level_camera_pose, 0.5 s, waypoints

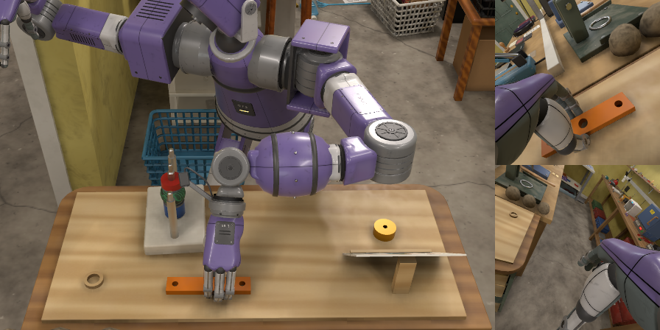R -480 673 1148, 0 100 0, -33 0 -94, 96, tips 15 -12 123, 21 106 124, 4 106 125, -13 107 122. L -64 919 727, -10 99 0, -1 0 100, 31, tips 15 -25 124, 21 -70 125, 4 -71 125, -12 -72 122. Base. Camera 1827, 0 66 75, 100 0 0
R380668537500600500467500406096t500500500i500500500m500500500r500500500 L484730432490599500499500600031t500500500i500500500m500500500r500500500 B500500500

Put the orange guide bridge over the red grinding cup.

L484730432490599500499500600012t502476492i500514497m500507498r500506499
